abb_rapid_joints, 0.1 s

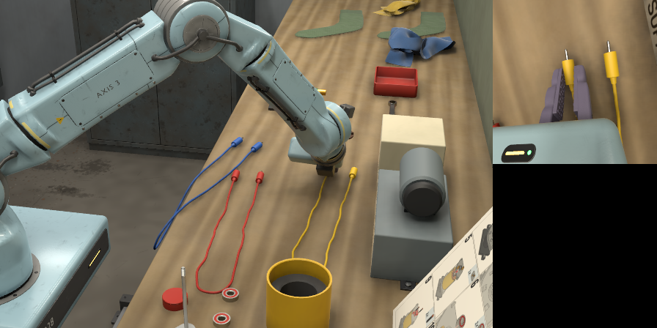R joints -33 56 2 84 63 37 59, 567 465 880, 7 67 -74, 100 -10 0, 12. Torso joints 535. Base. Camera 646 -799 1551, -18 87 -47, 98 20 0
MoveAbsJ [-33.2,55.7,1.6,83.7,63.1,36.8,58.6], vmax, fine, tool0;
g_MoveTo 12.1;
Set_torso [534.7];
Set_base [0.0,0.0,0.0];

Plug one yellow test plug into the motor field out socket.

MoveAbsJ [-35.6,50.9,-1.0,86.7,64.1,34.7,65.0], vmax, fine, tool0;
g_MoveTo 0.0;
Set_base [0.1,-0.1,0.0];
